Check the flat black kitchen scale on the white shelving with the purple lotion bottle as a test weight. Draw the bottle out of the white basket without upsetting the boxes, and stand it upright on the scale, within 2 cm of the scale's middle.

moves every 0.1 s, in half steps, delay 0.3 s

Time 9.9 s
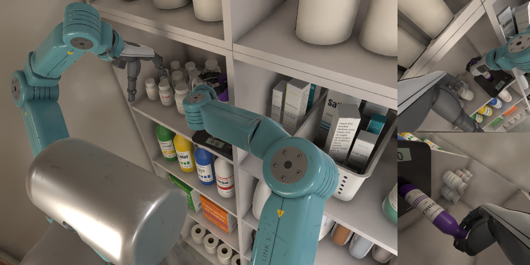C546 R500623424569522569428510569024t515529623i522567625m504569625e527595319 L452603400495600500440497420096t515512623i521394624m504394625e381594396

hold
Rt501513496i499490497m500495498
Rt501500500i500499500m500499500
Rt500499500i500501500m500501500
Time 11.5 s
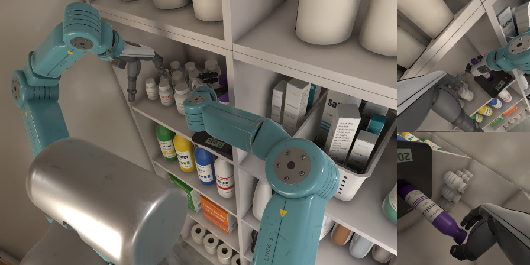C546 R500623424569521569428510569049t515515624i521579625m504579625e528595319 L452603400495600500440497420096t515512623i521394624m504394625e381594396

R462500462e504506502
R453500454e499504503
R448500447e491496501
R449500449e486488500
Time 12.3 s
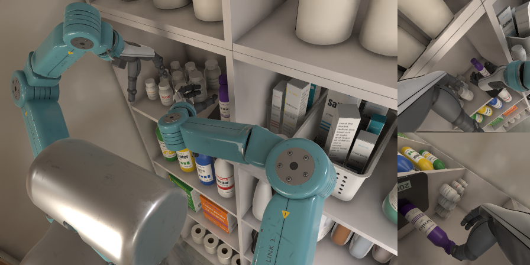C546 R484623409569521569428510569050t515515624i521580625m504579625e526594319 L452603400495600500440497420096t515512623i521394624m504394625e381594396

hold
hold
hold
hold
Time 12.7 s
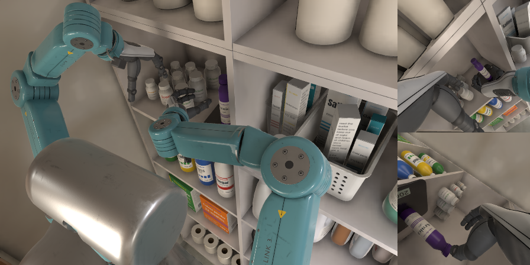C546 R482623407569521569428510569050t515515624i521580625m504579625e525593319 L452603400495600500440497420096t515512623i521394624m504394625e381594396

hold
hold
hold
hold
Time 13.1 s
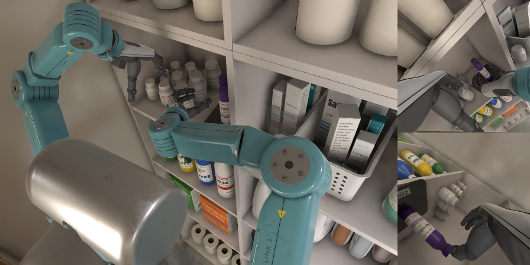C546 R482623407569521569428510569050t515515624i521580625m504579625e525593319 L452603400495600500440497420096t515512623i521394624m504394625e381594396

hold
hold
hold
hold
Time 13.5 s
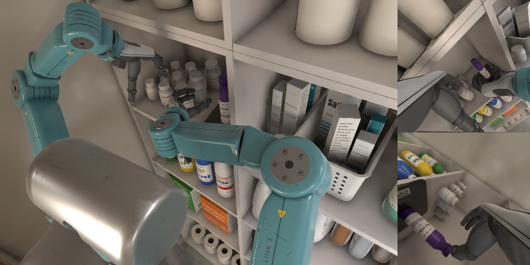C546 R482623407569521569428510569050t515515624i521580625m504579625e525593319 L452603400495600500440497420096t515512623i521394624m504394625e381594396

hold
hold
hold
hold
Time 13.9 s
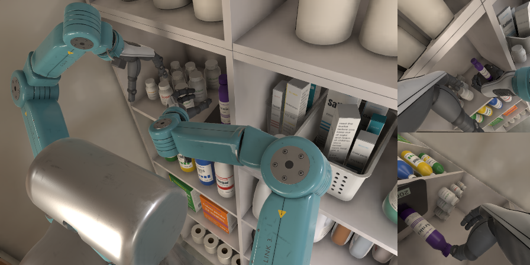C546 R482623407569521569428510569050t515515624i521580625m504579625e525593319 L452603400495600500440497420096t515512623i521394624m504394625e381594396

done
